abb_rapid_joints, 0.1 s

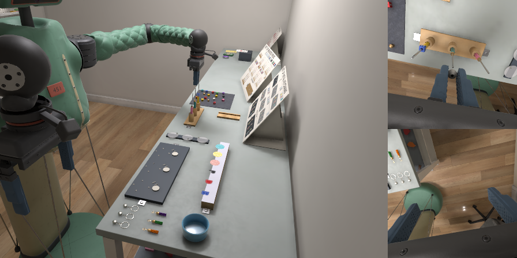R joints 19 109 -6 123 112 -91 30, 508 -538 1191, 0 0 -100, 0 -100 0, 110. L joints 87 82 -79 127 -86 97 45, 561 446 1056, 0 1 -100, -2 -100 -1, 15. Torso joints 654. Base. Camera 834 -859 1526, -18 86 -48, 97 23 4
T_ROB_R: MoveAbsJ [18.5,108.7,-5.6,123.4,112.3,-91.1,29.7], vmax, fine, tool0;
T_ROB_R: g_MoveTo 110.0;
T_ROB_L: MoveAbsJ [87.2,81.9,-79.1,127.3,-85.7,96.9,44.5], vmax, fine, tool0;
T_ROB_L: g_MoveTo 14.6;
Set_torso [654.3];
Set_base [0.0,0.0,0.0];

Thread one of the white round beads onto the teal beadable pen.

T_ROB_L: MoveAbsJ [86.8,81.9,-79.2,127.4,-86.1,96.6,44.6], vmax, fine, tool0;
T_ROB_L: g_MoveTo 9.3;
